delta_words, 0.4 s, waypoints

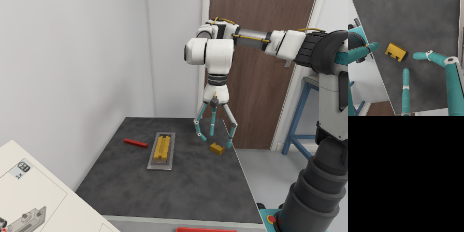R 130 360 525, -1 100 0, -71 0 71, 66, tips 0 -69 199, 21 13 199, -21 12 199. Base. Camera 408, -1 46 89, 100 2 0

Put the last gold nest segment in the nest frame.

R right 6 down 29 near 1 cw 1 close 1t500500500i500500500m500500500 B500500500
